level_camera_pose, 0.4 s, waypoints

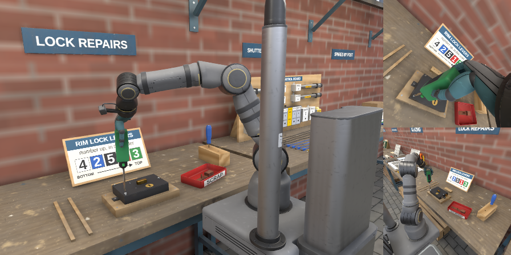R -241 218 855, 0 100 -1, -42 1 91, 36, tips 21 12 105, 19 62 105, 4 60 105. Base. Camera 1352, -1 20 98, 100 3 0
R440555464500600499458501591036t500500500i500500500m500500500 B500500500

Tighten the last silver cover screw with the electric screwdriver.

R440557464500600499458501591021t500518497i499490498m500492497
